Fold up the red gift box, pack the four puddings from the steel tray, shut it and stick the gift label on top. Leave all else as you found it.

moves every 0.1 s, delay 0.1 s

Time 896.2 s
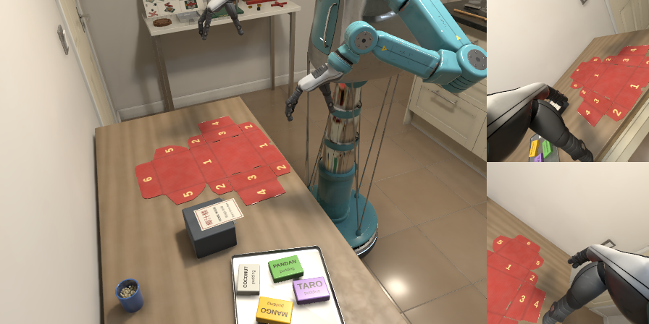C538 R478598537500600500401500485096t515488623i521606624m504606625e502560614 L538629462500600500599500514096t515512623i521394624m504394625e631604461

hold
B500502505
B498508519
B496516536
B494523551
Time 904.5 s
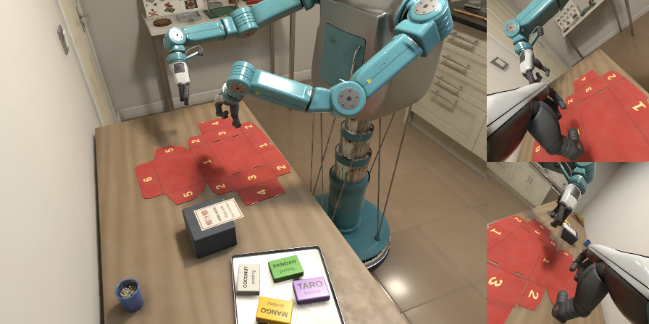C538 R443654531502599488513488402028t516517607i516576608m506544574e495612598 L480655495500600500561500421028t516483607i516423608m506456575e560624464

R500521500e498527503 L500521500e499525498
R500520500e498527502 L500520500e498524497
R500521500e498527502 L500521500e498524497
R500521500e498527502 L500521500e498524497
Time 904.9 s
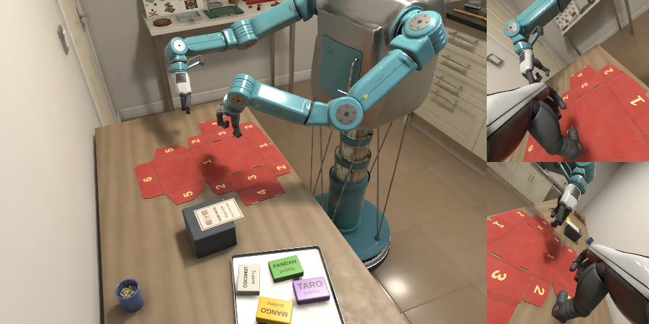C538 R443665531502599488513488402028t516517607i516576608m506544574e494623599 L480665495500600500561500421028t516483607i516423608m506456575e560635463

R500521500e498527502 L500521500e498525497
R500520500e498528502 L500520500e498525497
R500520500e498528502 L500520500e498525497
R500520500e498528502 L500520500e498525496
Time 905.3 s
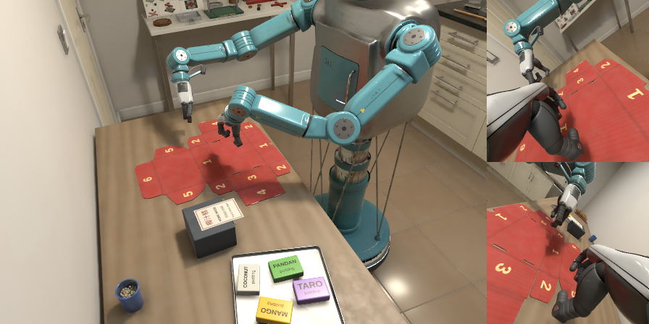C538 R443673531502599488513488402028t516517607i516576608m506544574e493635600 L480674495500600500561500421028t516483607i516423608m506456575e559645462

R500518500e497528502 L500518500e498525496
R500514500e497527502 L500514500e497523495
R500509500e498519501 L500508500e497515496
R500503500e500509500
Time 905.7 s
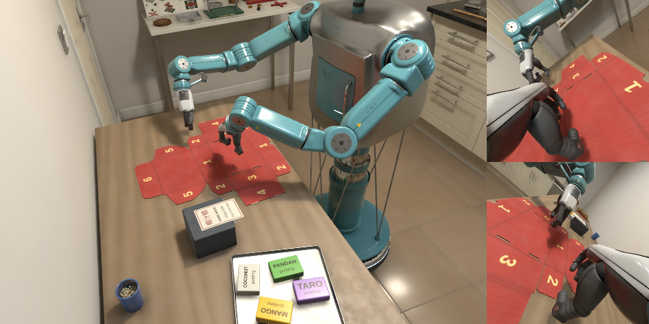C538 R443681531502599488513488402028t516517607i516576608m506544574e492646600 L480682495500600500561500421028t516483607i516423608m506456575e558655460

Re501501499
R501500500
R500501500500500500500
hold
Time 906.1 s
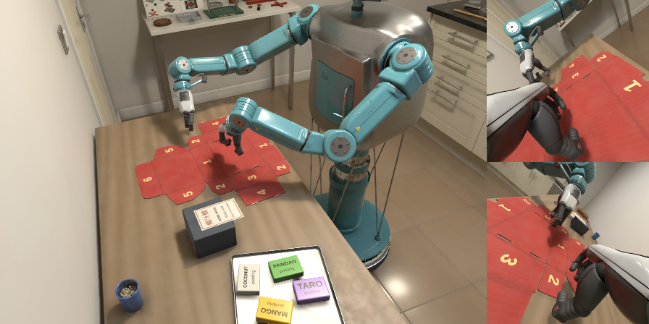C538 R443681531502599488513488402028t516517607i516576608m506544574e492648600 L480682495500600500561500421028t516483607i516423608m506456575e558657460

R500501500
R501509499 L500509500
R501524498 L500525500
R501528498 L500532501
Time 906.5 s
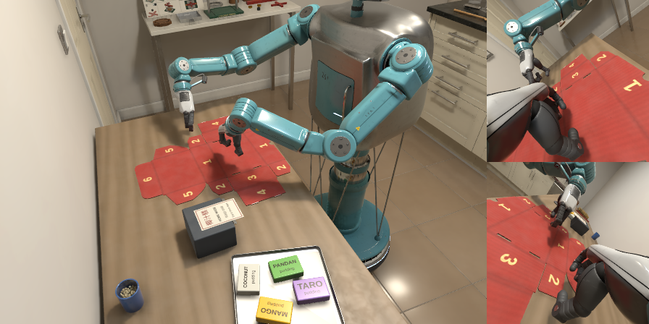C538 R443682531502599488513488402028t516517607i516576608m506544574e492649600 L480683495500600500561500421028t516483607i516423608m506456575e558657460

R500517499 L500526501
L500516500500501501500
L500513500
L500511500
